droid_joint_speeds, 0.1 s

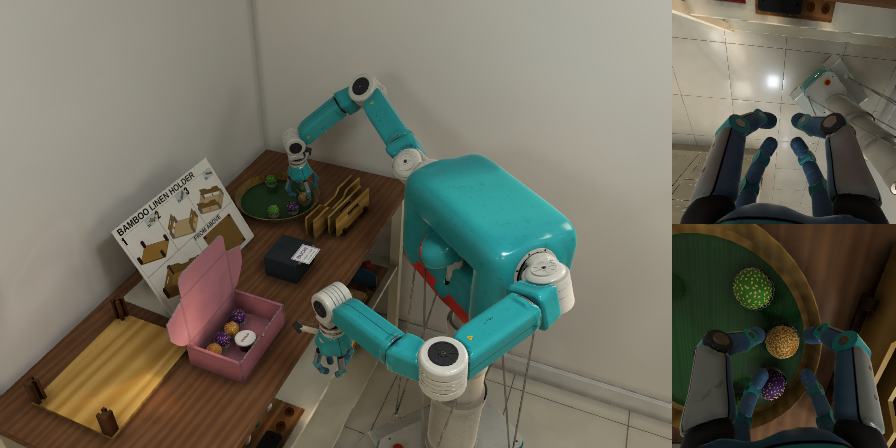R joints 51 116 -93 94 -73 57 75, 208 -704 61, -14 -10 -99, 0 100 -10, 55, tips 0 -35 123, 34 0 123, 0 34 123, -34 0 123. L joints 81 33 -72 91 -95 89 -16, 458 75 98, 0 0 -100, 0 -100 0, 26, tips 0 20 123, 19 0 123, 0 -19 123, -19 0 123. Torso joints 454. Base. Camera 861 974 1261, -34 -73 -60, -90 43 -2

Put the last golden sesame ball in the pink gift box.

[-0.12, -0.16, -0.10, -0.09, 0.01, -0.24, 0.00, 0.57, 0.000, -0.035, 0.017, 0.060, 0.000, 0.008, 0.000, 0.061, 0.007, -0.062, 0.000, 0.008, 0.00, 0.00, 0.00, 0.01, 0.00, 0.00, 0.00, 0.79, 0.000, 0.000, 0.000, 0.000, 0.000, 0.000, 0.000, 0.000, 0.000, 0.000, 0.000, 0.000, 0.000, 0.000, 0.000, 0.00]
